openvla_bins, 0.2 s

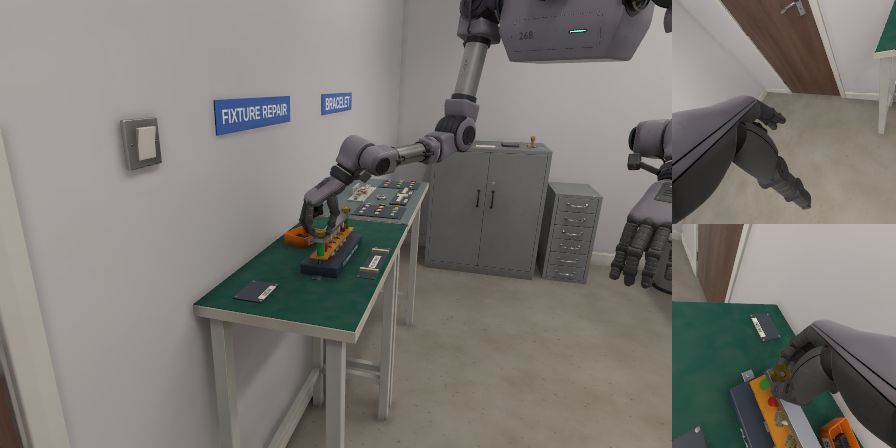R -38 18 1123, 0 95 30, -95 10 -30, 22, tips 15 28 124, 22 65 125, 5 65 125, -12 41 58, -27 38 54. L 479 66 697, -1 95 30, 79 -18 59, 96, tips 15 12 123, 26 -105 124, 5 -106 125, -16 -106 122, -40 -102 103. Base. Camera 476, 1 -95 -30

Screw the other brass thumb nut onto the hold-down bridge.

128 127 128 127 167 141 18 128 128 128 128 128 128 128 128 128 128 128 128 128 128 128 128 128 128 128 128 128 255 128 128 128 128 128 128 128 128 128 128 128 128 128 128 128 128 128 128
